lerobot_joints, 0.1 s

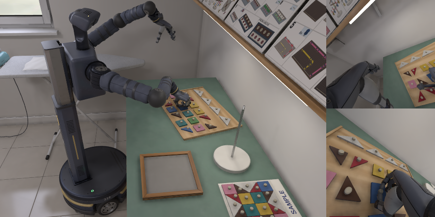R joints 81 58 -98 111 39 -77 94, 557 -306 834, 4 -2 -100, 86 -50 5, 4, tips 17 31 107, 18 58 108, 6 44 74, -10 40 66, -22 39 60. L joints 118 -1 -74 68 76 -101 67, 538 -91 1218, 0 0 -100, -100 0 0, 96, tips 15 12 123, 21 -106 124, 4 -106 125, -13 -107 122, -28 -104 102. Torso joints 623. Base. Camera -251 -1422 1740, 42 72 -56, 87 -49 2
{"right_j1.pos": 81.4, "right_j2.pos": 58.2, "right_j3.pos": -97.6, "right_j4.pos": 111.2, "right_j5.pos": 39.4, "right_j6.pos": -77.2, "right_j7.pos": 93.7, "right_grip.pos": 4, "right_thumb_x.pos": 17.4, "right_thumb_y.pos": 31.4, "right_thumb_z.pos": 106.6, "right_index_x.pos": 18.3, "right_index_y.pos": 57.8, "right_index_z.pos": 108.3, "right_middle_x.pos": 6.2, "right_middle_y.pos": 43.5, "right_middle_z.pos": 74.4, "right_ring_x.pos": -9.7, "right_ring_y.pos": 40.1, "right_ring_z.pos": 66.1, "right_little_x.pos": -21.6, "right_little_y.pos": 39.1, "right_little_z.pos": 60.1, "left_j1.pos": 118.5, "left_j2.pos": -1.5, "left_j3.pos": -74.4, "left_j4.pos": 67.9, "left_j5.pos": 75.9, "left_j6.pos": -101.2, "left_j7.pos": 66.9, "left_grip.pos": 100, "left_thumb_x.pos": 15.1, "left_thumb_y.pos": 12.0, "left_thumb_z.pos": 123.1, "left_index_x.pos": 21.1, "left_index_y.pos": -105.7, "left_index_z.pos": 124.2, "left_middle_x.pos": 4.0, "left_middle_y.pos": -106.2, "left_middle_z.pos": 125.3, "left_ring_x.pos": -12.5, "left_ring_y.pos": -106.9, "left_ring_z.pos": 121.6, "left_little_x.pos": -28.1, "left_little_y.pos": -104.4, "left_little_z.pos": 102.2, "t1.pos": 623.5, "forward.pos": 0.0, "left.pos": 0.0, "turn_left.pos": 0.0}

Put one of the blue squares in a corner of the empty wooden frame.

{"right_j1.pos": 81.4, "right_j2.pos": 58.3, "right_j3.pos": -97.5, "right_j4.pos": 111.2, "right_j5.pos": 39.4, "right_j6.pos": -77.3, "right_j7.pos": 93.7, "right_grip.pos": 0, "right_thumb_x.pos": 18.5, "right_thumb_y.pos": 36.6, "right_thumb_z.pos": 103.7, "right_index_x.pos": 19.4, "right_index_y.pos": 52.2, "right_index_z.pos": 104.9, "right_middle_x.pos": 6.2, "right_middle_y.pos": 43.5, "right_middle_z.pos": 71.4, "right_ring_x.pos": -9.7, "right_ring_y.pos": 40.1, "right_ring_z.pos": 63.1, "right_little_x.pos": -20.5, "right_little_y.pos": 39.1, "right_little_z.pos": 57.1, "left_j1.pos": 118.5, "left_j2.pos": -1.5, "left_j3.pos": -74.4, "left_j4.pos": 67.9, "left_j5.pos": 75.9, "left_j6.pos": -101.2, "left_j7.pos": 66.9, "left_grip.pos": 100, "left_thumb_x.pos": 15.1, "left_thumb_y.pos": 12.0, "left_thumb_z.pos": 123.1, "left_index_x.pos": 21.1, "left_index_y.pos": -105.7, "left_index_z.pos": 124.2, "left_middle_x.pos": 4.0, "left_middle_y.pos": -106.2, "left_middle_z.pos": 125.3, "left_ring_x.pos": -12.5, "left_ring_y.pos": -106.9, "left_ring_z.pos": 121.6, "left_little_x.pos": -28.1, "left_little_y.pos": -104.4, "left_little_z.pos": 102.2, "t1.pos": 623.5, "forward.pos": 0.0, "left.pos": 0.0, "turn_left.pos": 0.0}
